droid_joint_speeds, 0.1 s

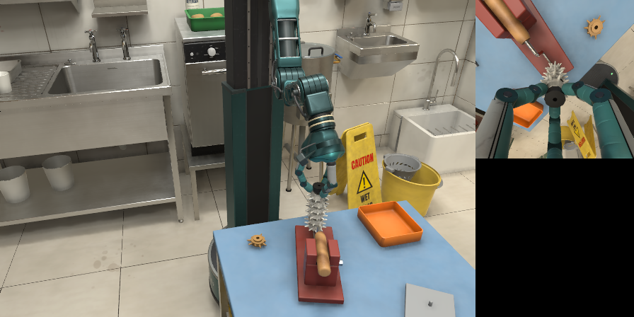R joints 18 30 85 10 -75 166, 596 -146 1029, 0 0 -100, -100 6 0, 26, tips 0 -22 152, 18 11 152, -19 11 152. Torso joints 830. Base. Camera 1275 -638 1591, -80 33 -50, 39 92 -2

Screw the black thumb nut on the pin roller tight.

[0.04, 0.02, -0.04, 0.22, -0.04, -0.34, 0.81, 0.000, 0.000, 0.000, 0.000, 0.000, 0.000, 0.000, 0.000, 0.000, 0.000, 0.000, 0.000, 0.00]
